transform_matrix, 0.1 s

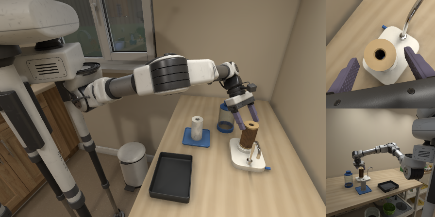R 840 -149 153, 20 -55 -81, -94 -34 0, 80. Base. Camera 406 -607 555, 16 85 -50, 97 -22 -6
matrix: 0.278 -0.939 0.204 0.840 -0.761 -0.344 -0.550 -0.149 0.586 -0.002 -0.810 0.153; gripper: 0.080
base: 0.000 0.000 0.000

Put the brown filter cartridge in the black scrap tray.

matrix: 0.277 -0.939 0.205 0.844 -0.761 -0.345 -0.550 -0.163 0.586 -0.003 -0.810 0.126
